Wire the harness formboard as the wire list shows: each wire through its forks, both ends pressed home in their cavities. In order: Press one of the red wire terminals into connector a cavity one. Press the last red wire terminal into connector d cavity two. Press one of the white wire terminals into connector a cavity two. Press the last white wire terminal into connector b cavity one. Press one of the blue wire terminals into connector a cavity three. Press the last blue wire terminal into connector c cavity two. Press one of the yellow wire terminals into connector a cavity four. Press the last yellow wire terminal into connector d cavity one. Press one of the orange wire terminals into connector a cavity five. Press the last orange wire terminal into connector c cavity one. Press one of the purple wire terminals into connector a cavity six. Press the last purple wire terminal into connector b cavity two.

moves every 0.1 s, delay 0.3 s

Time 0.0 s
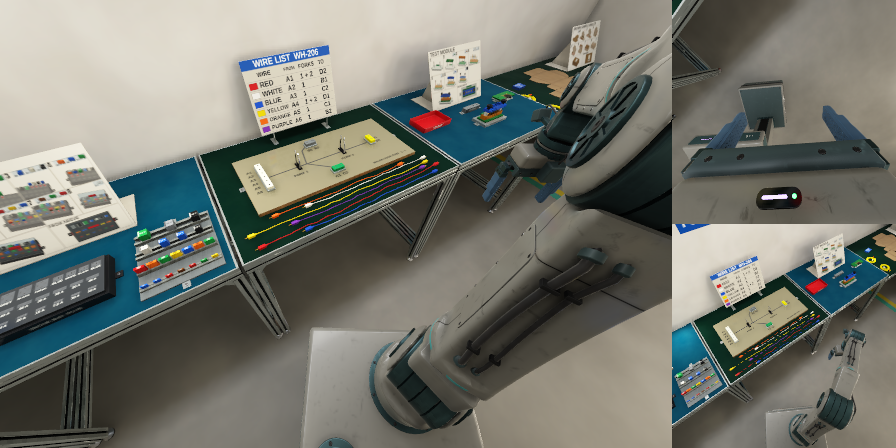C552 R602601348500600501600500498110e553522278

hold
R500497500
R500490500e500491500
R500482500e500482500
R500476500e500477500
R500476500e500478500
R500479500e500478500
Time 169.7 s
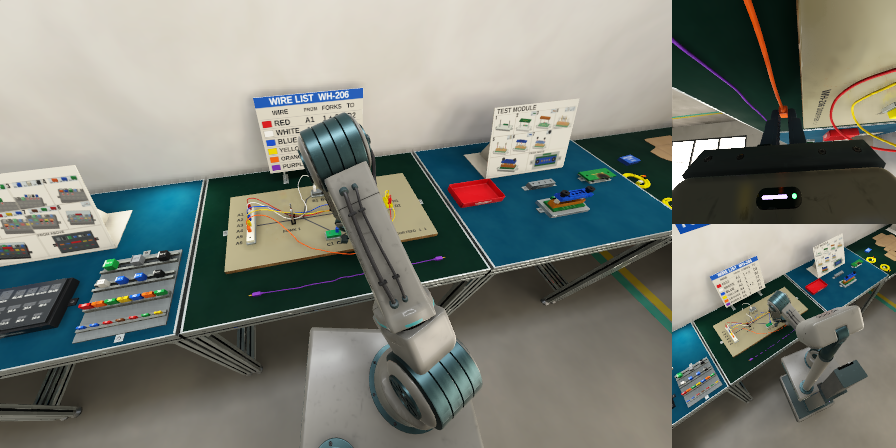C552 R549677367564577505491501600011e509550326

R504456511496509518500
R504456512497509518500
R504457514498508518500
R503459516500507518500
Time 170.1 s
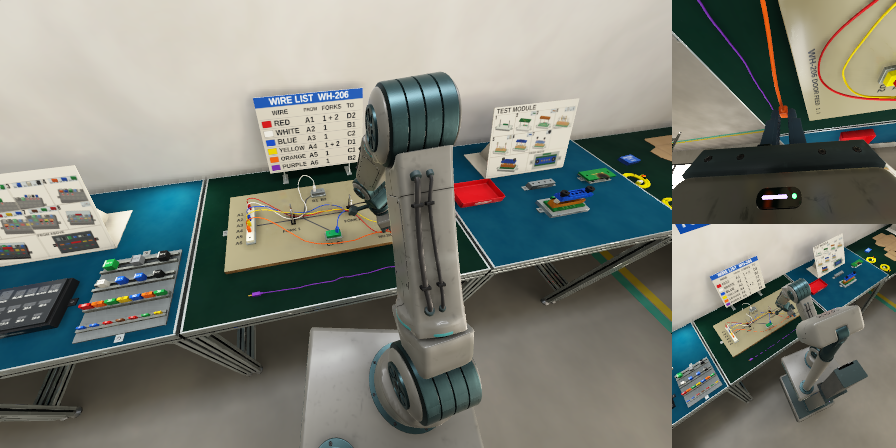C552 R551661369546589494503505600011e526539319

R500466522503506518500
R497472530505506518500
R494479538506505518500
R492484544506505519500
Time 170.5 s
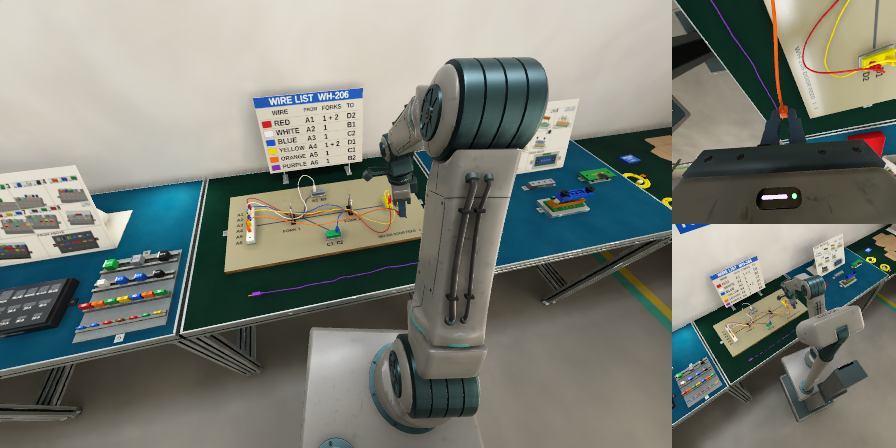C552 R552641376518598488512510599011e542533311

R490487546506505519500
R490488547507505518500
R489489547507505518500
R488491548507505519500
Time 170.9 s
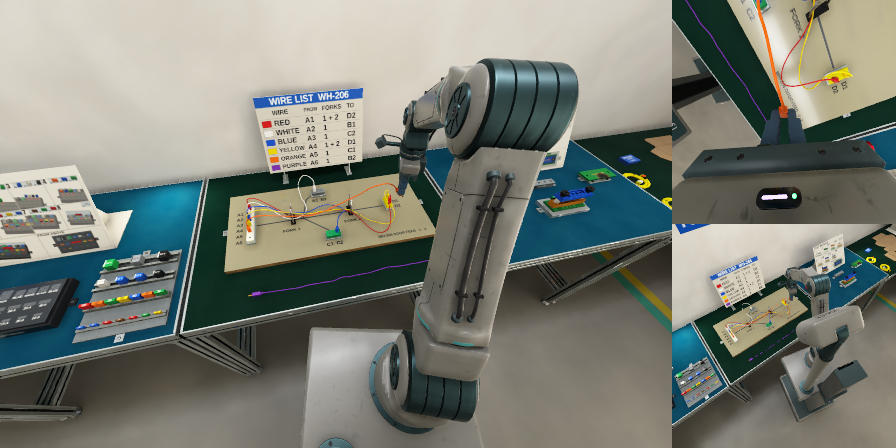C552 R549633390495600494517506598011e547535315

R487496548507505519500
R486500549507505518500e516529527
R484505548507505518500e514533528
R484509547507505518500
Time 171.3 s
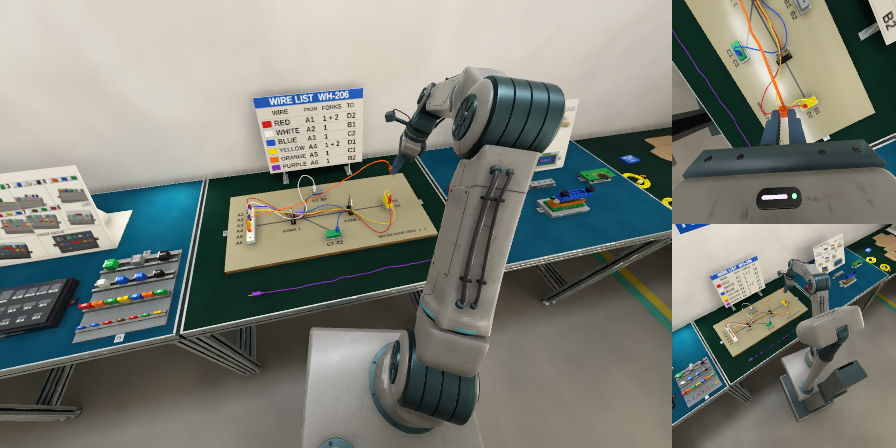C552 R545628409469595504522503597011e555543324

R487515542506505516500
R492520535505504513500
R497527523503503508500
R501534514502502504500
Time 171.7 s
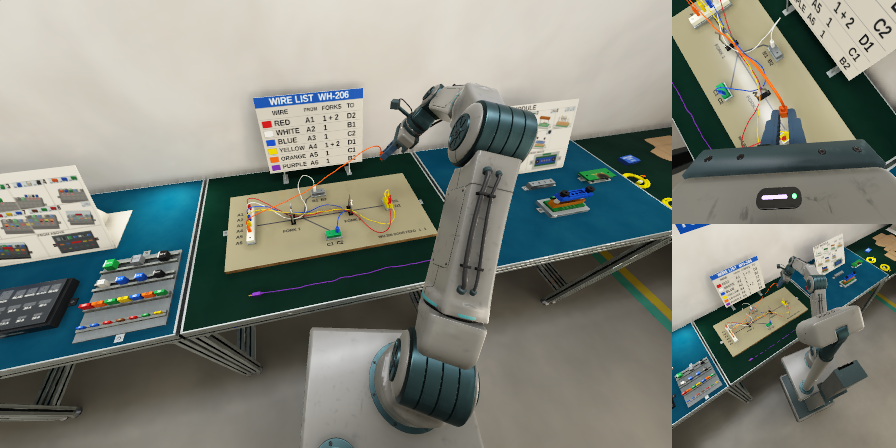C552 R538629431444581516529501596011e563561338

R505538508
R507539505
R508540503500500500500
R506539502
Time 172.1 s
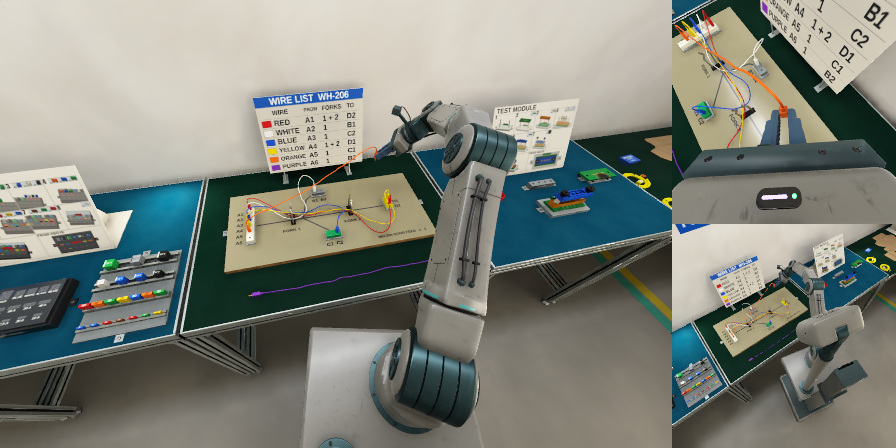C552 R537639439437575521532500595011e566570343

R502534502
R496526500500499500500
R487517497
R480508495500498500500
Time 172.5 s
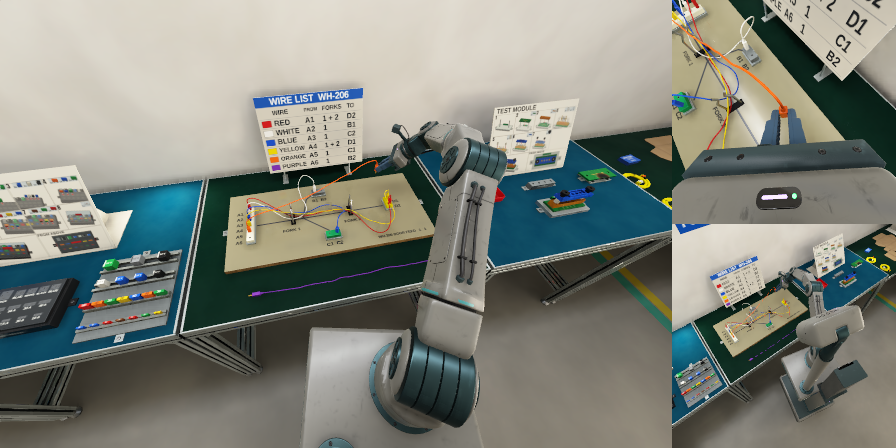C552 R540657441436574521532500595011e569582348

R477500494499500499500
R478493493498502497500
R482484491496505494500
R486478490494508491500
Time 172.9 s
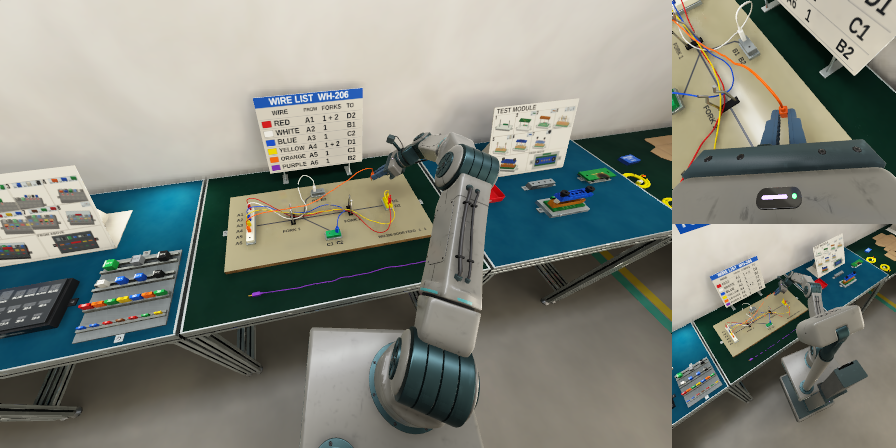C552 R534663440436574520530500595011e567582348

R486474488492510489500
R485474485491511488500
R484478481491512487500
R484485477491512487500
